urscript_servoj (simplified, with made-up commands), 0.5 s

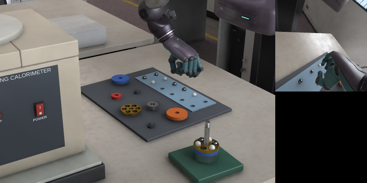R joints -22 60 -36 117 -114 -68 -9, 324 25 62, 0 0 -100, -56 83 0, 9, tips 18 30 106, 18 64 108, 6 44 74, -10 40 66, -22 39 59. Torso joints 728. Base. Camera 1063 1104 631, -42 -80 -43, -88 47 -1
servoj([-0.3828, 1.0501, -0.6294, 2.0403, -1.9916, -1.1900, -0.1595])
rq_move(231)
set_thumb([0.018, 0.030, 0.106])
set_index([0.018, 0.064, 0.108])
set_middle([0.006, 0.044, 0.074])
set_ring([-0.010, 0.040, 0.066])
set_little([-0.022, 0.039, 0.059])
set_torso([0.728])
set_base([0.000, 0.000, 0.0000])

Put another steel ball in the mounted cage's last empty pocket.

servoj([-0.3219, 1.1496, -0.5831, 2.0101, -1.9255, -1.1486, -0.2217])
set_little([-0.021, 0.039, 0.059])
